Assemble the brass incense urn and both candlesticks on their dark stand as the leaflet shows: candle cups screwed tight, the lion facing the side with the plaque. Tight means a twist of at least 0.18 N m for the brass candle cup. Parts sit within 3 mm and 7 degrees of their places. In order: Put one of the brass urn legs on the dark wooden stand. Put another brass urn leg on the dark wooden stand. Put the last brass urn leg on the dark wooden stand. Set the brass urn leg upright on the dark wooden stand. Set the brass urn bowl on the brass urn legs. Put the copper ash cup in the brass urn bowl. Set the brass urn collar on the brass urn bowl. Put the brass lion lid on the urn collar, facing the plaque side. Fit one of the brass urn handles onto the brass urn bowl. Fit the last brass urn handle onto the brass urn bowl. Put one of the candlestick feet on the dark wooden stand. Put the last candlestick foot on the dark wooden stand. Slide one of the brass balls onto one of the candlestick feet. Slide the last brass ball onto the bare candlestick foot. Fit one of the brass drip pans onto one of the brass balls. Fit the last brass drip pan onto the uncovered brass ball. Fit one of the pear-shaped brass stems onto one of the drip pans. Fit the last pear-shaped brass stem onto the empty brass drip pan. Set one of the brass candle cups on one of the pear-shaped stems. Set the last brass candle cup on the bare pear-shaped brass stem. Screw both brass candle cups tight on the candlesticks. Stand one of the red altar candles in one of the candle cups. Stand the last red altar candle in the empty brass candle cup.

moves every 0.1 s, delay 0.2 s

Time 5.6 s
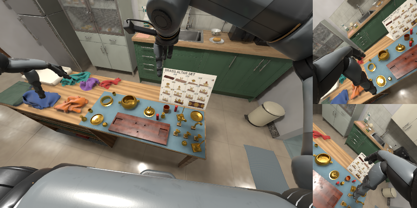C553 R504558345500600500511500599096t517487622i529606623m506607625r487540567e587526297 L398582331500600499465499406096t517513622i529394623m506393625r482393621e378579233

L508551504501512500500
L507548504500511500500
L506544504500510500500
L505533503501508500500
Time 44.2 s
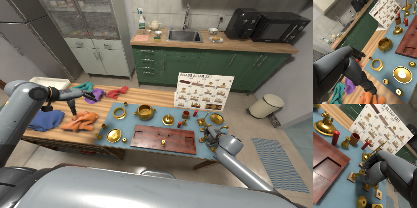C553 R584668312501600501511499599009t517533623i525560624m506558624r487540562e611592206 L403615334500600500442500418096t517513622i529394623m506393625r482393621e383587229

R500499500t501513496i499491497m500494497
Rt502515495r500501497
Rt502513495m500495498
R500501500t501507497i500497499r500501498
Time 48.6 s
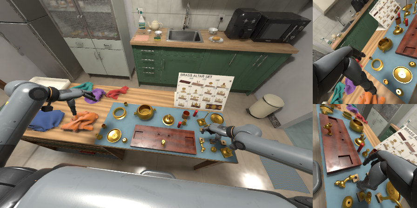C553 R584662309493599490435503576028t517518624i527580625m506544575r487540567e628553236 L403615334500600500442500418096t517513622i529394623m506393625r482393621e383587229

R496503497495476503500t500503500i500495500
R497503497495470502500t500503499i499494499m500500499r500500499
R496504496494466502500i500496500r500499500
R496504496493465501500t500503499i500496499r500500499
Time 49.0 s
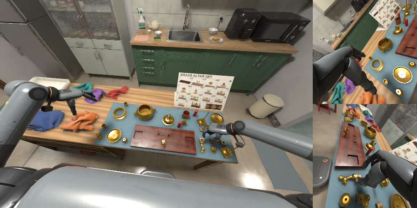C553 R582664308495598482412504547016t517524624i526570625m506544575r487540567e627561241 L403615334500600500442500418096t517513622i529394623m506393625r482393621e383587229

R496505496493466500500t500499500i500500501r500500501e489520529
R497505495494466499500t500501500i500498499
R497505495494465498500t500507499i499491498m500500498r500500499
R496505495494465497500t500501501i500499500m500500501r500501500
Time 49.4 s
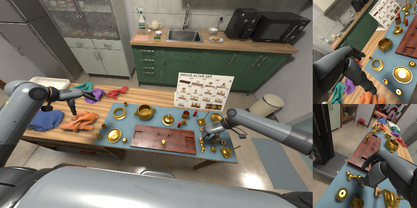C553 R581666306504596474400505503014t517525623i525567625m506544574r487540567e623570252 L403615334500600500442500418096t517513622i529394623m506393625r482393621e383587229

R496505495494465496500t500503500i500497500m500500501r500500499
R496505494495465495500t500497501i501505501r500500501
R496505494496466495500
R496505493496466494500e486507520
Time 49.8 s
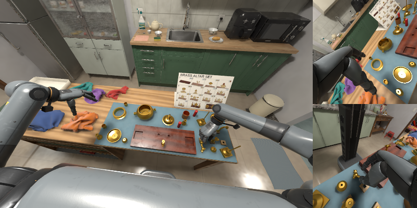C553 R580668303522594473412507452008t517528623i525563624m506544575r487540566e616576263 L403615334500600500442500418096t517513622i529394623m506393625r482393621e383587229

R496506493497465494500e486502522
R496506493498465494500e487502519
R496505493499466494500e488504514
R497505492499466494500
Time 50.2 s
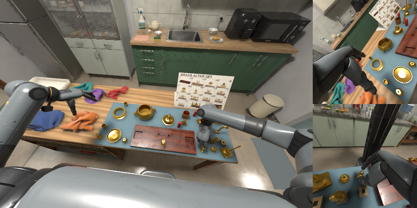C553 R579670301542590487455509411012t517526624i525566625m506544575r487540567e610577272 L403615334500600500442500418096t517513622i529394623m506393625r482393621e383587229

R497505492500466494500
R497505491501466494500
R498505492502466494500
R498506492503466494500
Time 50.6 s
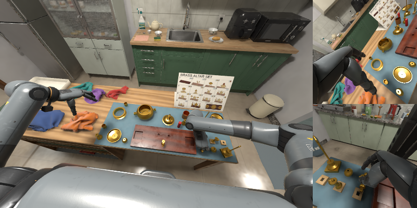C553 R579672299550586508499510401012t517526624i525566625m506544575r487540567e607579275 L403615334500600500442500418096t517513622i529394623m506393625r482393621e383587229

R499506492504466495500
R499505492504466495500
R500505492504466496500
R500506493505466497500
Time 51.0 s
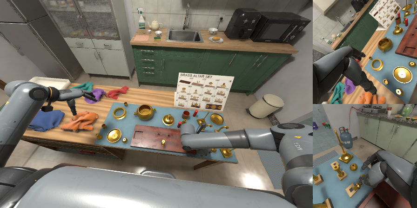C553 R578674296545581538549512414012t517526624i525566625m506544575r487540567e606581276 L403615334500600500442500418096t517513622i529394623m506393625r482393621e383587229

R501507494505468497500
R501508494505471498500e502502496
R501508495504479499500
R500507496502488499500
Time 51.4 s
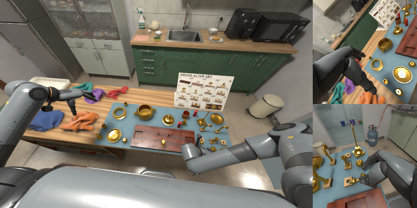C553 R577677294521575563588514454012t517526624i525566625m506544575r487540567e606581275 L403615334500600500442500418096t517513622i529394623m506393625r482393621e383587229

R500504498501494500500
hold
hold
R500500500
